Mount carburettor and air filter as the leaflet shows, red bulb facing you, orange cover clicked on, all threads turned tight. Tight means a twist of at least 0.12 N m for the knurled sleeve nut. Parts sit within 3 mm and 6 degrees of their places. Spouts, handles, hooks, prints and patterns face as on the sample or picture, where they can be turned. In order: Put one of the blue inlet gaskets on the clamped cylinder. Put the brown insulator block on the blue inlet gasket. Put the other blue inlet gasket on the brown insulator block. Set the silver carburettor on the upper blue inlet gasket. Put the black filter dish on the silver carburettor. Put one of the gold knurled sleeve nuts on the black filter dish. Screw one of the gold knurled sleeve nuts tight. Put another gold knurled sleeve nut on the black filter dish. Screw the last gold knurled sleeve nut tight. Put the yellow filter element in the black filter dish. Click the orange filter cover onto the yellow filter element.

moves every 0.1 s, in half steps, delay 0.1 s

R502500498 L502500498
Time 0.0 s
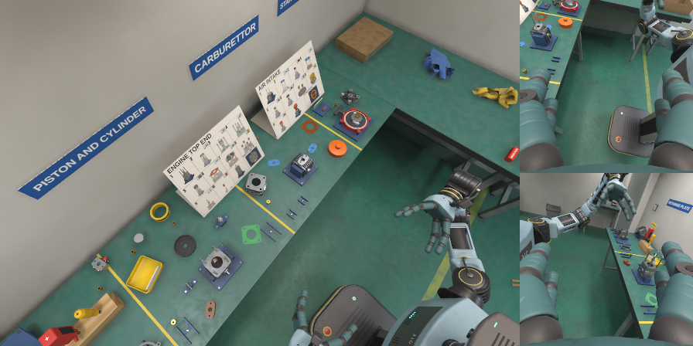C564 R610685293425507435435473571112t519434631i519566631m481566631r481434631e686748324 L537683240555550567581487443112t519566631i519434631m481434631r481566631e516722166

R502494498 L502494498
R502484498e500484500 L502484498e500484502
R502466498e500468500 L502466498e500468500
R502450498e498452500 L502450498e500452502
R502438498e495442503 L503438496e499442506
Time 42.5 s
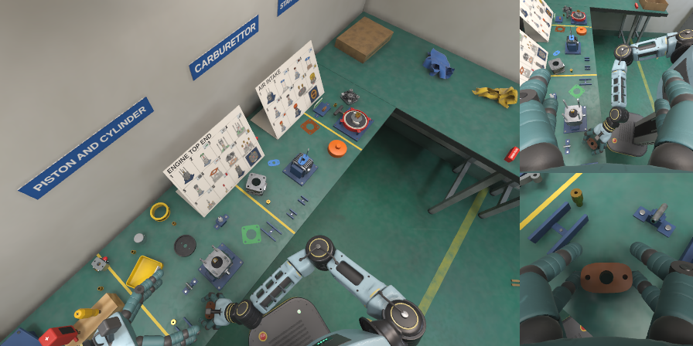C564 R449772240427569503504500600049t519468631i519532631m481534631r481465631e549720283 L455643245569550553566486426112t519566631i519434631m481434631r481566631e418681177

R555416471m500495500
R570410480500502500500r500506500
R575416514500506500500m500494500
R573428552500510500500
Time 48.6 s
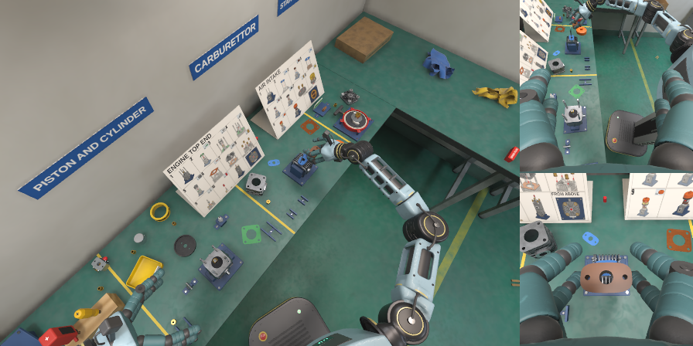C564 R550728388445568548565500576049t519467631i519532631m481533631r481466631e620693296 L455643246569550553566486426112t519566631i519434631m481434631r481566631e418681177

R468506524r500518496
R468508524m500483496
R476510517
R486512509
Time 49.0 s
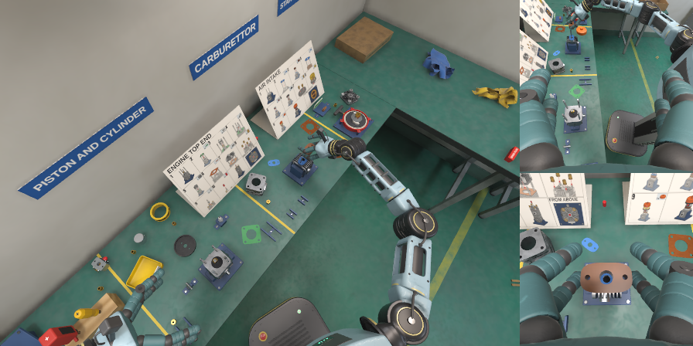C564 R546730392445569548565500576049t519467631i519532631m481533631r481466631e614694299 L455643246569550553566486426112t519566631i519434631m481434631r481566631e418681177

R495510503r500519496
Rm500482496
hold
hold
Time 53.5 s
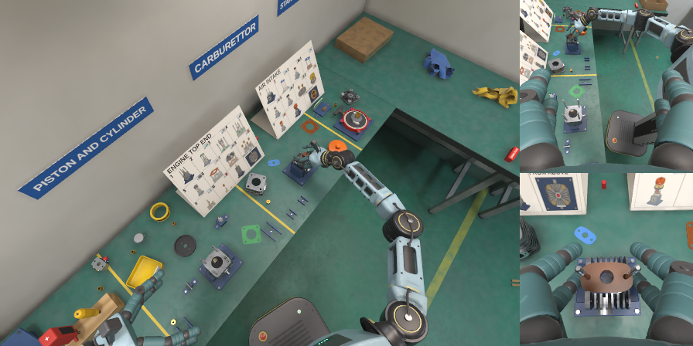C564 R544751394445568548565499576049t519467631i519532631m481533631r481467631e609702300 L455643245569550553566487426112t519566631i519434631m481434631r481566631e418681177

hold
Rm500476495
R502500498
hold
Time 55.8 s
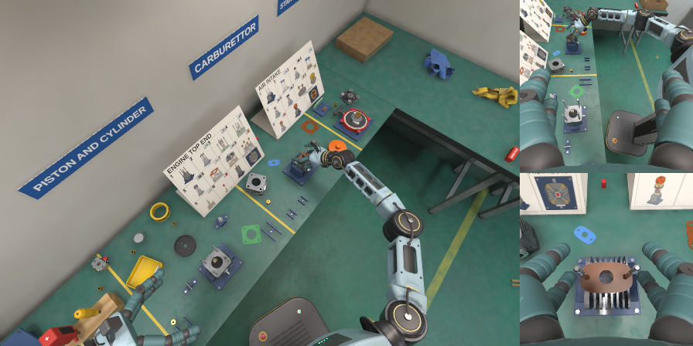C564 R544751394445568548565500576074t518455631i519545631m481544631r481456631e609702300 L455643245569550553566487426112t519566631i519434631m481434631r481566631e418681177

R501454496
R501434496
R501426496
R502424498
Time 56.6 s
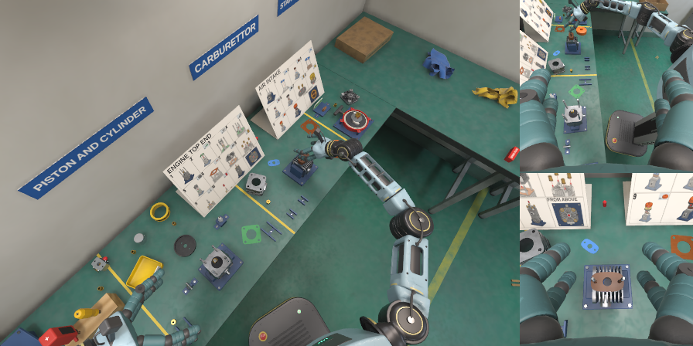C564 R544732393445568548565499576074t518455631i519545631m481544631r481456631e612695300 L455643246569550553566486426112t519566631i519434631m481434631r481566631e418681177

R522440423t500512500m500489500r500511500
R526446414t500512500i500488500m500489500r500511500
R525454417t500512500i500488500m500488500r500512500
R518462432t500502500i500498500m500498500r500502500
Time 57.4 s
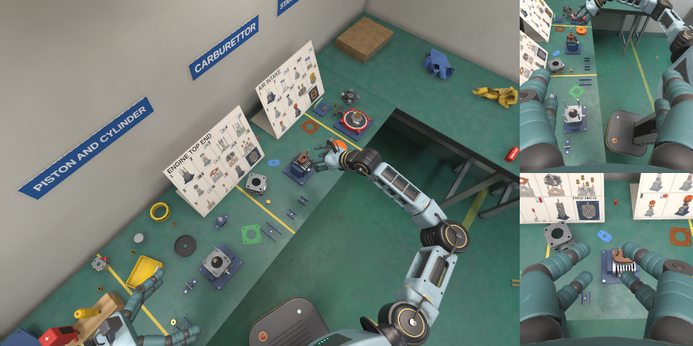C564 R550715372445568549566499575031t519477631i519523631m481524631r481477631e630690289 L455643245569550553566486426112t519566631i519434631m481434631r481566631e418681177

Rt500503499i500495499m500495499r500505499
Rt500498502i500504502m500504502r500496502
Rt500495502
B506498501
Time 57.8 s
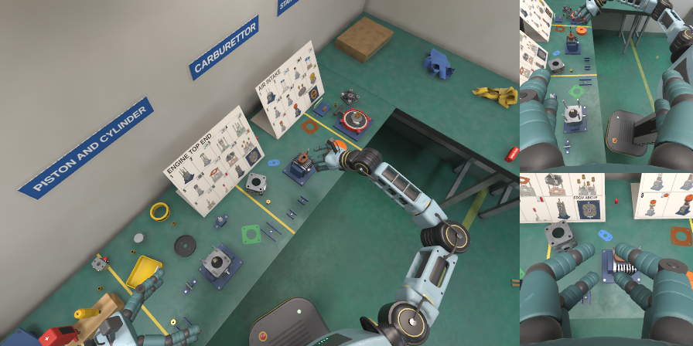C564 R550715372445568548565500576023t519480631i519518630m481518630r481481630e631690289 L455643246569550553566486426112t519566631i519434631m481434631r481566631e418681177

B516495504
R500502502t500499500r500499500 B526492507
Rm500501500 B535489509
B543487511
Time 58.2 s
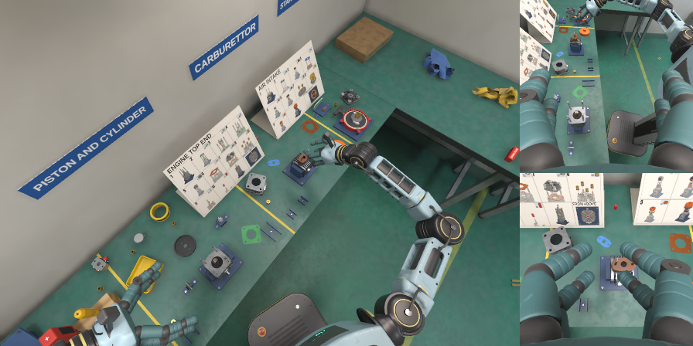C564 R545715379444568547564499577028t519478631i519522631m481522631r481478631e628690296 L452642251568550554567487427112t519566631i519434631m481434631r481566631e416681182

B549485513
B551484513
B550485513
B547486512
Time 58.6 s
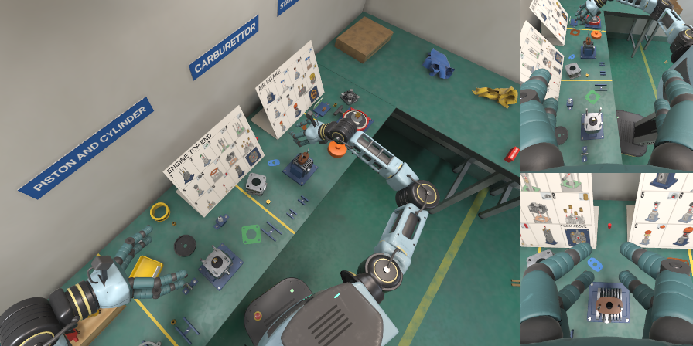C564 R532716402443568545561500579029t519477631i519522631m481523631r481478631e619690320 L444643271566550556570486430112t519566631i519434631m481434631r481566631e412681198

B543487511
B536489509
B526492507
B515495504
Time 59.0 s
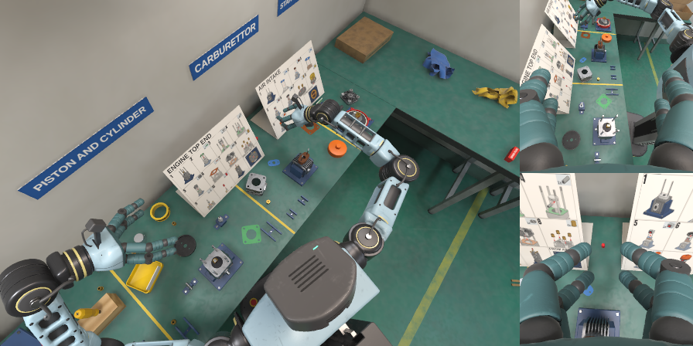C564 R521716420441569543559500581029t519477631i519522631m481523631r481478631e610690341 L437643286564550558572486432112t519566631i519434631m481434631r481566631e407681212

hold
hold
hold
hold
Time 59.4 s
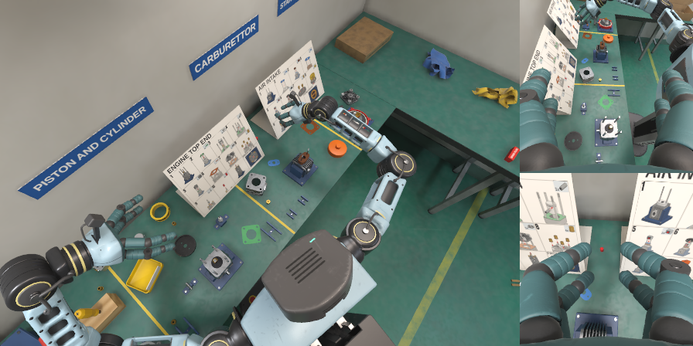C564 R520715421441568543558500581029t519477631i519522631m481523631r481478631e608690346 L437642286564550559573487432112t519566631i519434631m481434631r481566631e406681215

hold
hold
hold
hold
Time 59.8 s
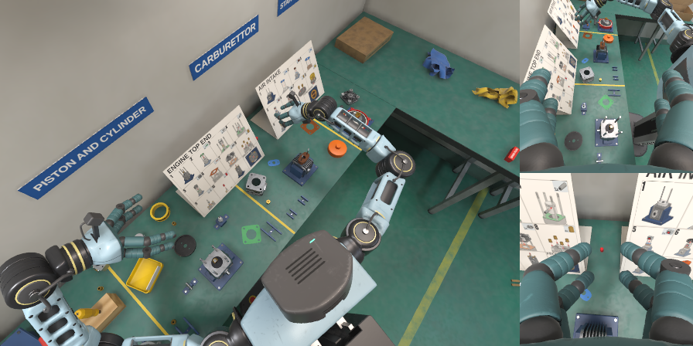C564 R520716422441568543558500581029t519477631i519522631m481523631r481478631e608690346 L436643287564550559573486433112t519566631i519434631m481434631r481566631e406681216

hold
hold
hold
hold
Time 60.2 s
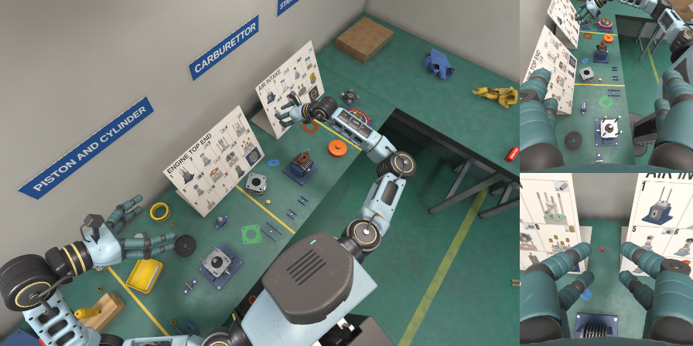C564 R520715421441568543558500581029t519477631i519522631m481523631r481478631e608690346 L437643287564550559573487433112t519566631i519434631m481434631r481566631e406681215

R498498502498508498500
R492498507495518497500
R485498511491528494500
R480498516489536492500
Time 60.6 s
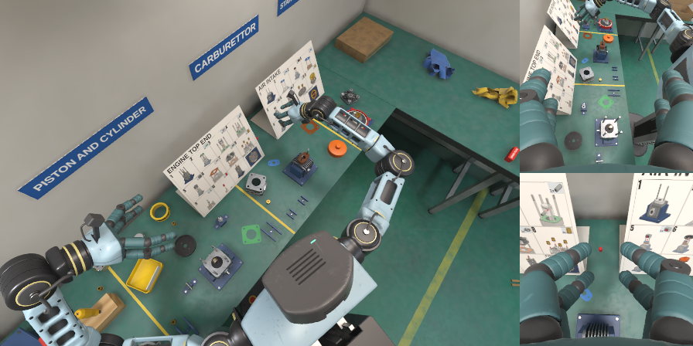C564 R519716422445570545563501577029t519477631i519522631m481523631r481478631e607690347 L437643287564550559573487433112t519566631i519434631m481434631r481566631e406681215

R478496518488542491500
R480496518488544491500
R480496516488544491500
R481500514488544491500
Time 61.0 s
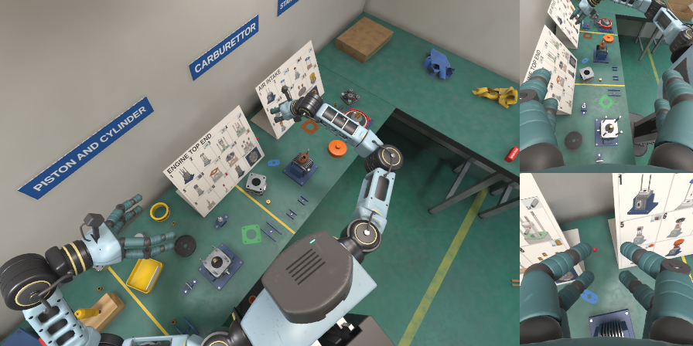C564 R516716426460576551580502559029t519477631i519522631m481523631r481478631e598688351 L436643287564550559573486433112t519566631i519434631m481434631r481566631e406681215

R483506513487544493500
R484510507487544495500
R487516501486544497500
R488520498486544497500
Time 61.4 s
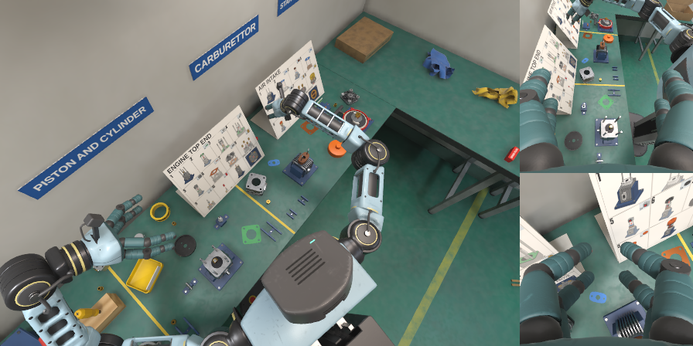C564 R513717429477582552593503536029t519477631i519522631m481523631r481478631e588687355 L436643287564550559573487433112t519566631i519434631m481434631r481566631e406681215

R491526492486544499500
R493532486485544501500
R496538481485544505500
R499542477484544507500
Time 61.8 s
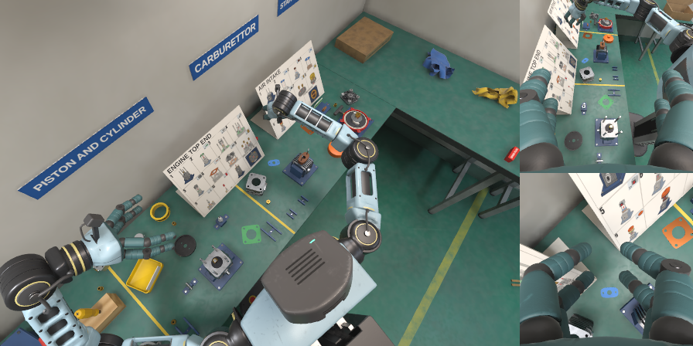C564 R511722427491587549599505509029t519477631i519522631m481523631r481478631e579687357 L436643287564550559573487433112t519566631i519434631m481434631r481566631e406681215

R501544474484542507500
R502548472484542507500
R504550470484542509500
R502550470484542509500
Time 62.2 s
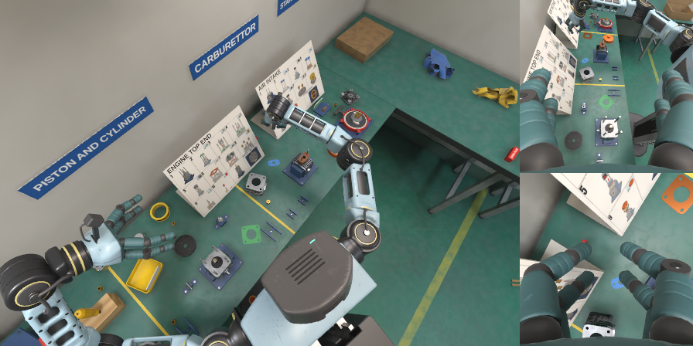C564 R511731423499591542598510482029t519477631i519522631m481523631r481478631e576689357 L436643287564550559573487433112t519566631i519434631m481434631r481566631e406681215

R502550470486542509500
R504548470486542507500
R504548470484542509500
R504548470484542509500
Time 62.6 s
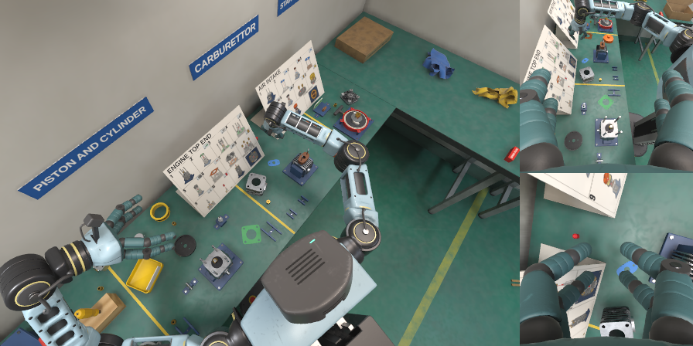C564 R512740418504594533589512456029t519477631i519522631m481523631r481478631e574692357 L436643287564550559573486433112t519566631i519434631m481434631r481566631e406681215

R502550470484544509500
R504550470484544509500
R504550470484542509500
R504550472484542509500
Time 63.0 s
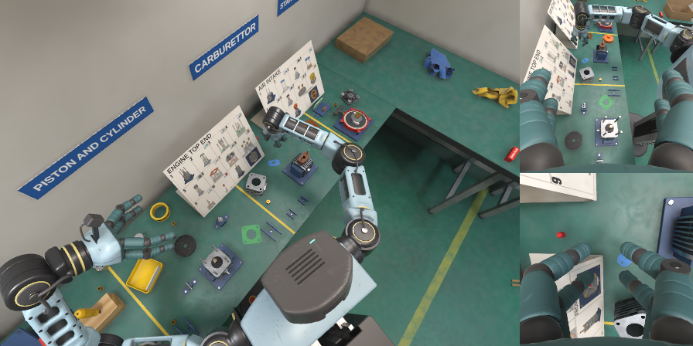C564 R512749412505597522574511433029t519477631i519522631m481523631r481478631e573696357 L436643287564550559573486433112t519566631i519434631m481434631r481566631e406681215

R504548472484542509500
R504550470484542509500
R504548470486542509500
R504548470486542507500
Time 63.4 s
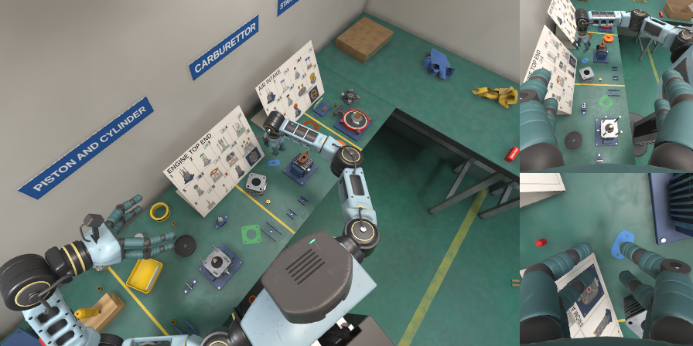C564 R512758407504599511553507416029t519477631i519522631m481523631r481478631e572700357 L436643287564550559573486433112t519566631i519434631m481434631r481566631e406681215

R503544474486538507500
R503538476486534507500
R504532480491526506500
R503522484493520505500
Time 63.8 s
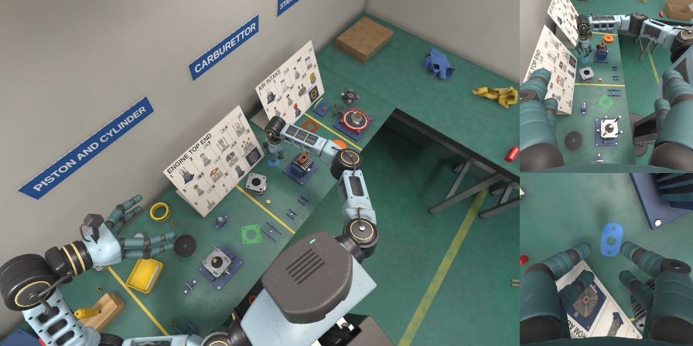C564 R512765403502600503535503406029t519477631i519522631m481523631r481478631e573704356 L436643287564550559573487433112t519566631i519434631m481434631r481566631e406681215

R504514491495512503500
hold
hold
hold
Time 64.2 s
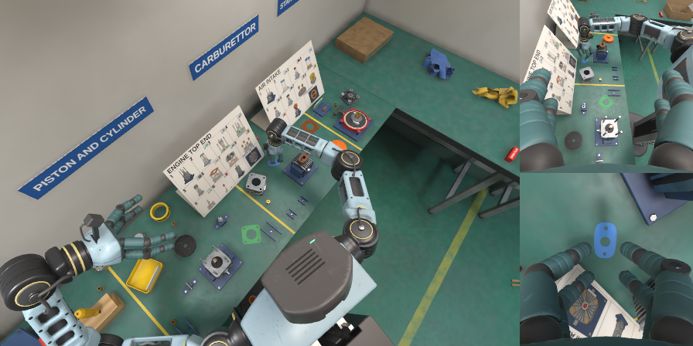C564 R513768401500600500526500403029t519477631i519522631m481523631r481478631e574705355 L436643287564550559573487433112t519566631i519434631m481434631r481566631e406681215

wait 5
R506520501500506500500
R507540504500512498500
R507552504500512498500
R504550501
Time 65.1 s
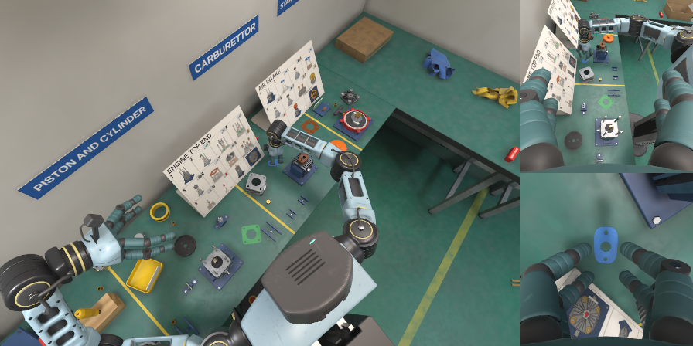C564 R513771402500600500523500403029t519477631i519522631m481523631r481478631e573707355 L436643287564550559573487433112t519566631i519434631m481434631r481566631e406681215

R502544498502504500500
R502536498
R502522498
hold
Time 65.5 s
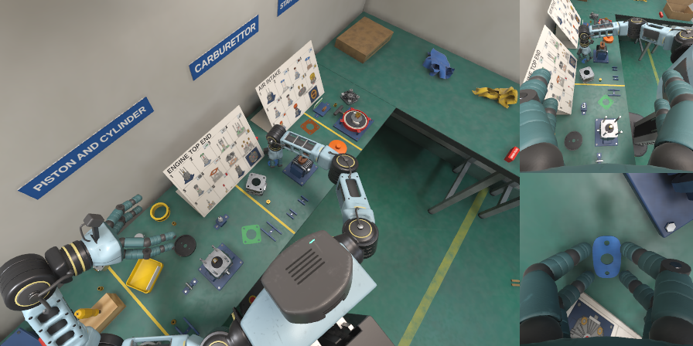C564 R514780402501600500519500402029t519477631i519522631m481523631r481478631e572710354 L436643287564550559573487433112t519566631i519434631m481434631r481566631e406681215

hold
Rt500505500i500495500m500495500r500505500
hold
Rt500505500i500495500m500495500r500505500
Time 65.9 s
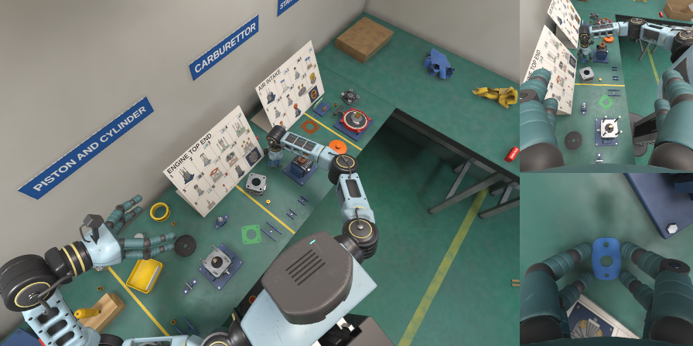C564 R514781402500600500519500402027t519478631i519522631m481522631r481478631e572710354 L436643287564550559573487433112t519566631i519434631m481434631r481566631e406681215

Rt500505500i500495500m500494500r500505500
Rt500505500i500495500m500494500r500505500
Rt500505500i500495500m500494500r500505500
Rt500503500i500497500m500494500r500505500
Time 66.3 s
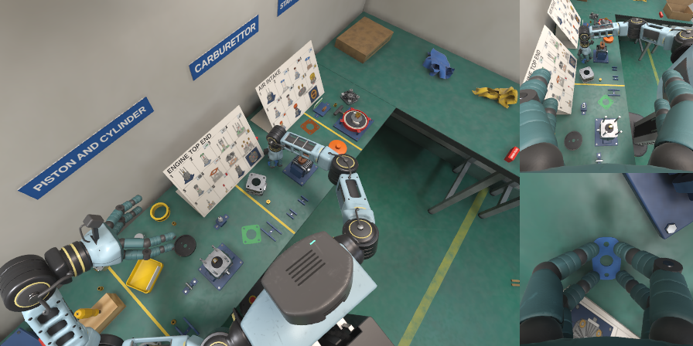C564 R514781402500600500519500402014t519485631i519515631m481518632r481485631e572710354 L436643287564550559573487433112t519566631i519434631m481434631r481566631e406681215

R500504500t500500499i500499500m500493500r500505500
Rt500503499i500496499m500497499r500502499
Rt500506498i500491497m500492497r500507497
Rr500508496
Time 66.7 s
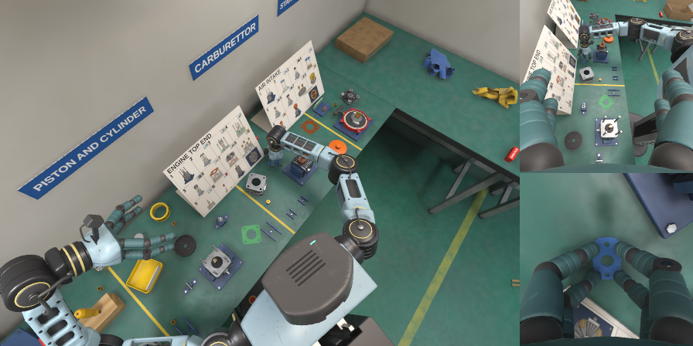C564 R514780402500600500519500402014t519486631i519516632m481516632r481486632e571710354 L437643287564550559573487432112t519566631i519434631m481434631r481566631e406681215

Rr500508497
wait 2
R502500500
R502496500
R502490500
R500484498e501488504
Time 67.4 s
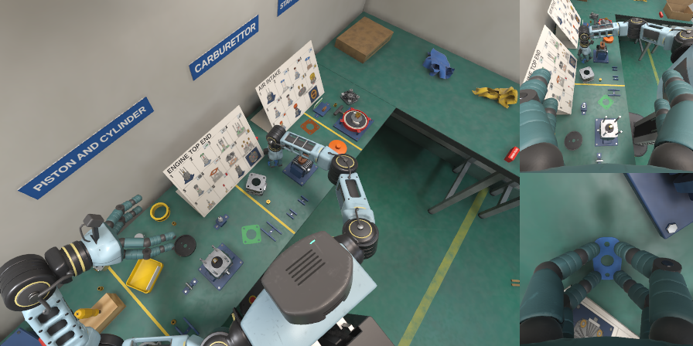C564 R514780402501600500519500402014t519486631i519516632m481516632r481486632e571710354 L436643287564550559573486433112t519566631i519434631m481434631r481566631e406681215

R501476496
R503472496
R502470498
R502474498
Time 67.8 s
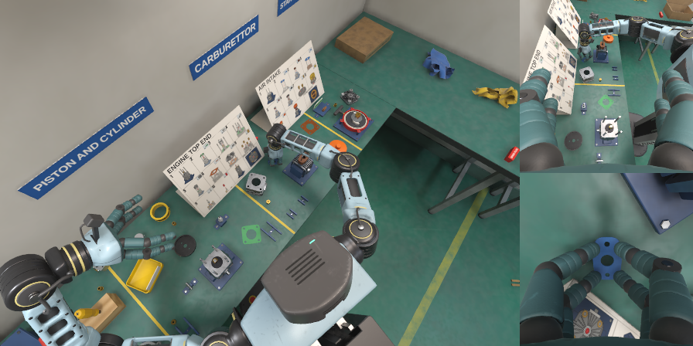C564 R514777402501600501519500402014t519486631i519516632m481516632r481486632e573708355 L436643287564550559573487433112t519566631i519434631m481434631r481566631e406681215

R500480500
hold
hold
hold
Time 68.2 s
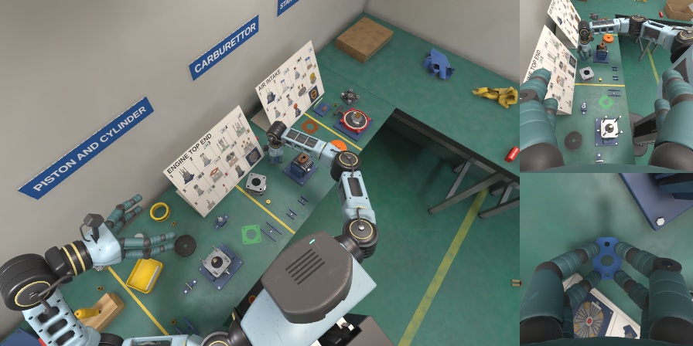C564 R514774402500600500519500402014t519486631i519516632m481516632r481486632e573706355 L436643287564550559573486433112t519566631i519434631m481434631r481566631e406681216

hold
R507476506500492500500
R511450515500482500500
R520418521500470500500
R526398522500464500500
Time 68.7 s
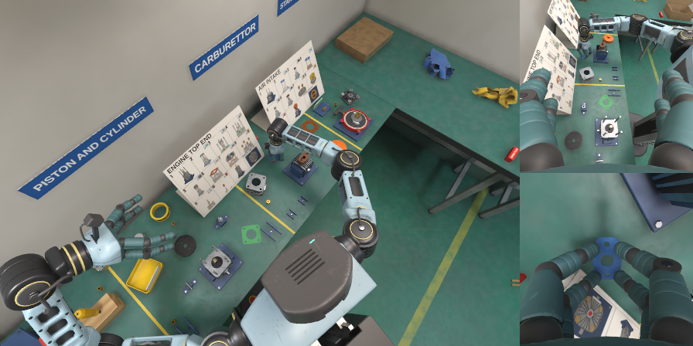C564 R514770403500600500523500403014t519486631i519516632m481516632r481486632e574705356 L436643287564550559573486433112t519566631i519434631m481434631r481566631e406681216

R534384513500460500500
R541380500500458500500
R548382485500458500500
R553386470498458500500
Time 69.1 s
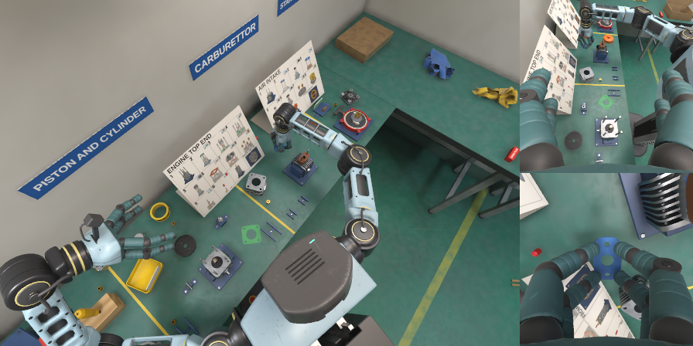C564 R520749406500600501548501412014t519486631i519516632m481516632r481486632e578698356 L436643287564550559573486432112t519566631i519434631m481434631r481566631e406681215

R555392454498462500500
R557402444498464500500
R553414442498470500500
R548428445498474498500
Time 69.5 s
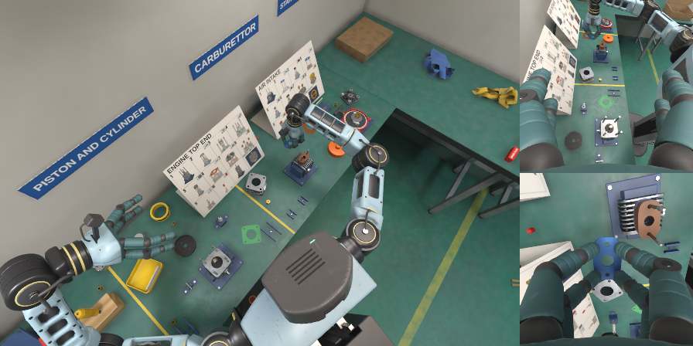C564 R529732400500600501565501424014t519486631i519516632m481516632r481486632e589692355 L437643287564550559572486432112t519566631i519434631m481434631r481566631e406681216

R538444453498480498500
R530460463498484500500
R519476477
hold
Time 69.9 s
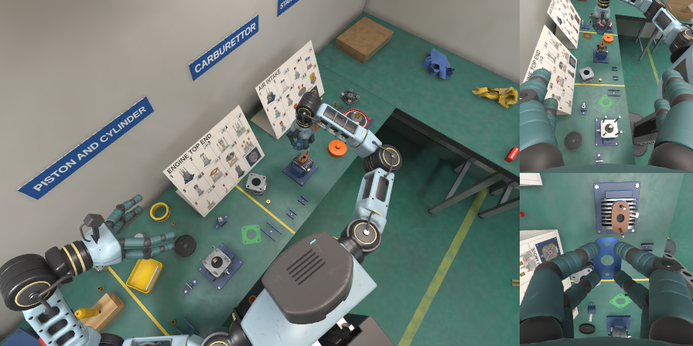C564 R536720391500600501576501435014t519486631i519516632m481516632r481486632e597689352 L437643287564550559573486432112t519566631i519434631m481434631r481566631e406681216

hold
hold
hold
hold
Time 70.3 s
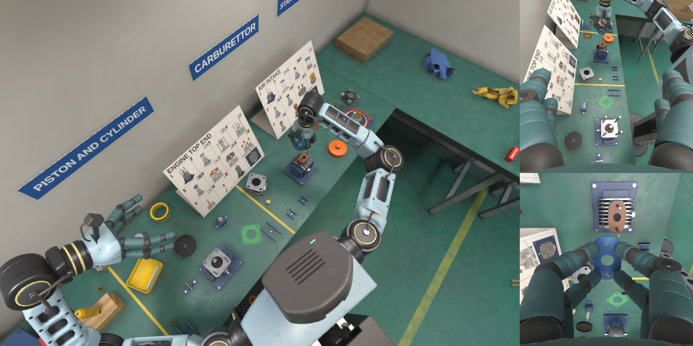C564 R537720390500600500576500435014t519486631i519516632m481516632r481486632e598689351 L437643287564550559573486433112t519566631i519434631m481434631r481566631e406681216

R510514500
R520530502
R529544506
R533548507
R533550507
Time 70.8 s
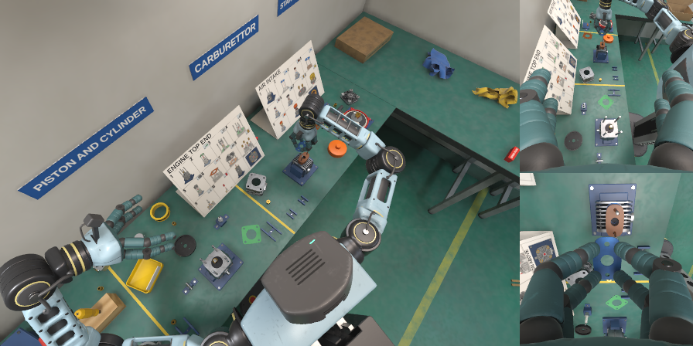C564 R539724391500600500576500435014t519486631i519516632m481516632r481486632e601690350 L436643287564550559573486433112t519566631i519434631m481434631r481566631e406681216

R531546507
R523540505
R514532501
R506520499
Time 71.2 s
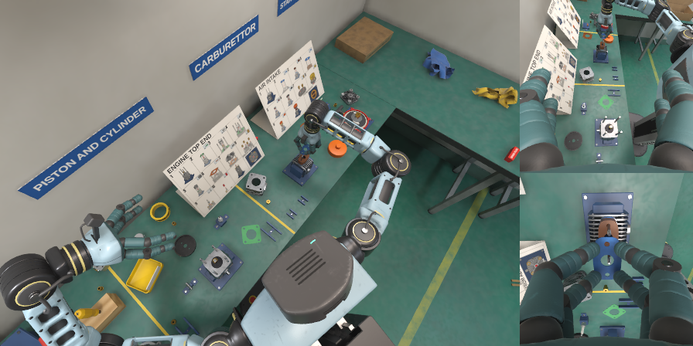C564 R545733392500600500576500435014t519486631i519516632m481516632r481486632e605691348 L437643287564550559573487433112t519566631i519434631m481434631r481566631e406681216

hold
hold
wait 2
R502500498500502500500
R502504498
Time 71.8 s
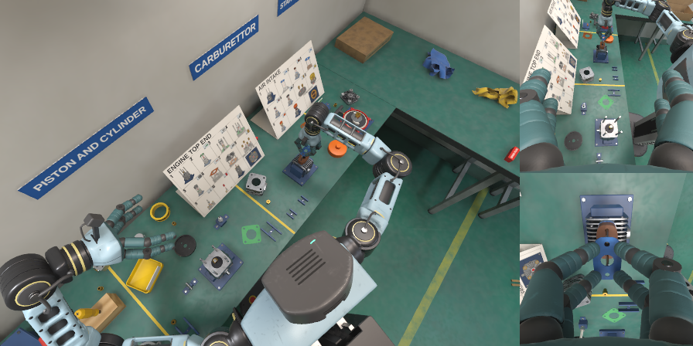C564 R545735393500600500576500435014t519486631i519516632m481516632r481486632e606692347 L437643287564550559573487433112t519566631i519434631m481434631r481566631e406681216

R502506498
R500506498
R500506498
R500506498
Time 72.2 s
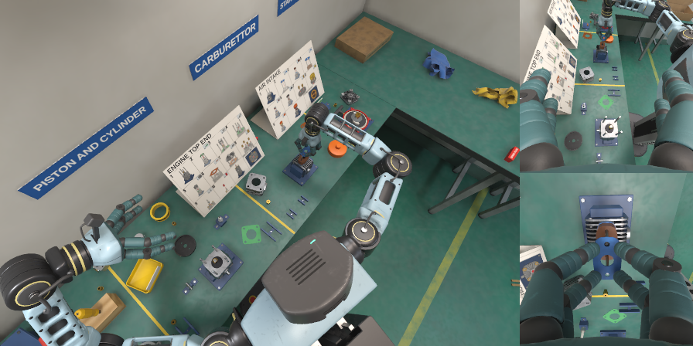C564 R545736393500600500575500434014t519486631i519516632m481516632r481486632e606692347 L437643287564550559573487433112t519566631i519434631m481434631r481566631e406681216

R500508498
R500510498
R500512498
R500512498
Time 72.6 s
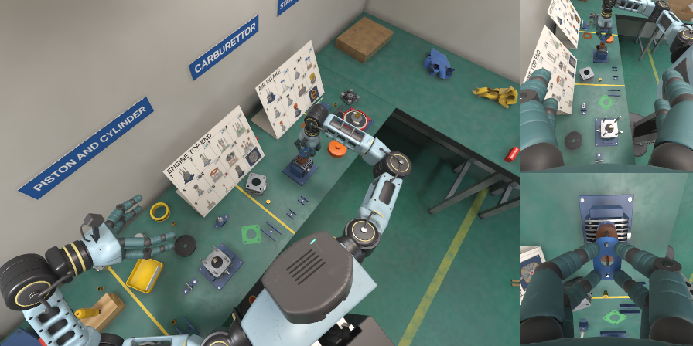C564 R545738393500600500575500434014t519486631i519516632m481516632r481486632e606692347 L437643287564550559573487433112t519566631i519434631m481434631r481566631e406681216

R503512496
R503512496
R502512498
R500512498
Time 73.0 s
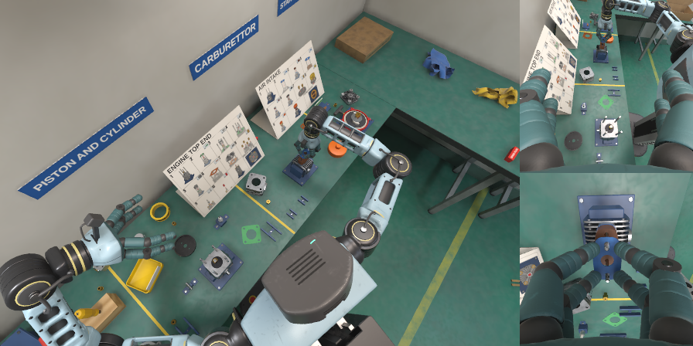C564 R545740393500600500575500434014t519486631i519516632m481516632r481486632e606693347 L437643287564550559573486433112t519566631i519434631m481434631r481566631e406681216

R500514498
R500514498
R500514498
R500512498
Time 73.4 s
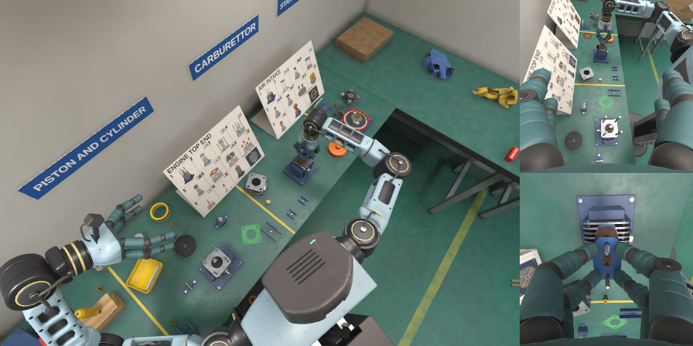C564 R545743393500600500575500434014t519486631i519516632m481516632r481486632e607693347 L437643287564550559573486433112t519566631i519434631m481434631r481566631e406681216

R500512498
R500512498
R500514498
R502514498
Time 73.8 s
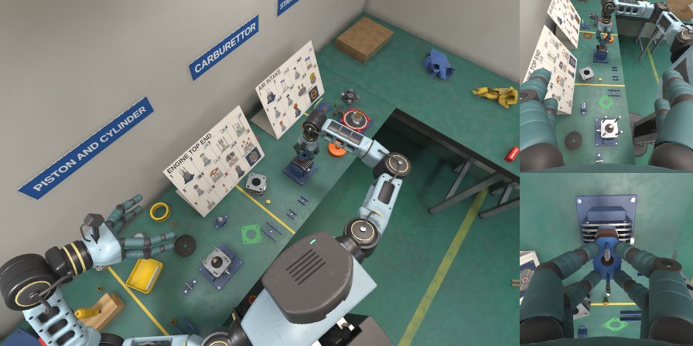C564 R545745393500600500575500434014t519486631i519516632m481516632r481486632e607694347 L437643287564550559573487433112t519566631i519434631m481434631r481566631e406681216

R502512498
R502512498
R500512498
R500512498
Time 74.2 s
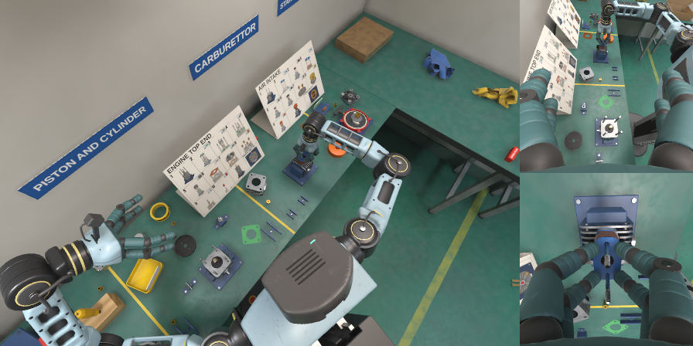C564 R545748393500600500575500434014t519486631i519516632m481516632r481486632e607694346 L437643287564550559573487433112t519566631i519434631m481434631r481566631e406681216

R500510498
R500498498
hold
hold
